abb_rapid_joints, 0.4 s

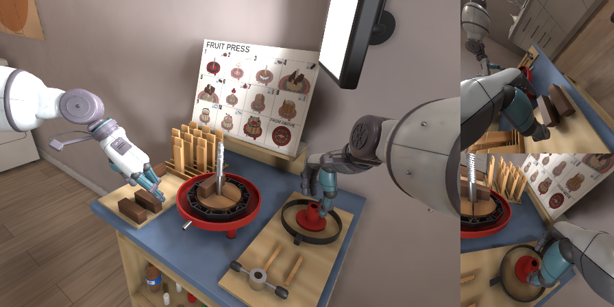R joints 91 33 -98 73 91 -36 -13, 838 -95 85, 0 0 -100, 66 75 0, 60, tips 22 18 153, 30 98 155, 6 99 155. L joints 43 65 -50 111 85 -44 -65, 587 278 69, 35 2 -94, -7 100 -1, 63, tips 21 -1 153, 21 -115 155, 9 -54 93. Torso joints 535. Base. Camera 273 -244 489, 70 54 -47, 63 -78 5
T_ROB_R: MoveAbsJ [90.8,33.5,-97.6,72.8,91.5,-35.6,-12.8], vmax, fine, tool0;
T_ROB_R: g_MoveTo 60.4;
T_ROB_R: Set_thumb [21.8,17.6,153.4];
T_ROB_R: Set_index [29.7,98.3,154.5];
T_ROB_R: Set_middle [5.6,98.5,154.6];
T_ROB_L: MoveAbsJ [43.5,65.5,-49.6,110.6,85.3,-44.1,-65.3], vmax, fine, tool0;
T_ROB_L: g_MoveTo 63.2;
T_ROB_L: Set_thumb [21.0,-0.9,153.2];
T_ROB_L: Set_index [21.1,-114.5,154.7];
T_ROB_L: Set_middle [8.8,-54.3,92.7];
Set_torso [534.7];
Set_base [0.0,0.0,0.0];

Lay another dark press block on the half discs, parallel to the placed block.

T_ROB_R: g_MoveTo 60.1;
T_ROB_R: Set_thumb [21.7,17.2,153.4];
T_ROB_R: Set_index [29.7,98.3,154.2];
T_ROB_R: Set_middle [5.3,98.0,154.6];
T_ROB_L: MoveAbsJ [42.4,64.4,-50.0,108.8,85.2,-43.1,-67.2], vmax, fine, tool0;
T_ROB_L: g_MoveTo 62.8;
T_ROB_L: Set_thumb [21.0,-1.7,153.2];
T_ROB_L: Set_index [21.0,-114.3,154.6];
T_ROB_L: Set_middle [8.8,-54.4,92.7];
Set_base [-0.1,0.1,0.0];
